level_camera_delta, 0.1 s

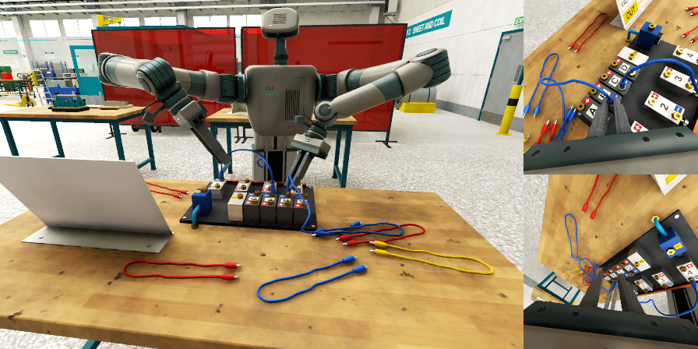R -107 230 723, 57 82 5, -43 24 87, 34. L 96 356 831, -44 84 -31, -57 1 82, 13. Base. Camera 1327, 0 36 93, 100 0 0

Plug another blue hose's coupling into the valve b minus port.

R500500500 L500507500500500500487
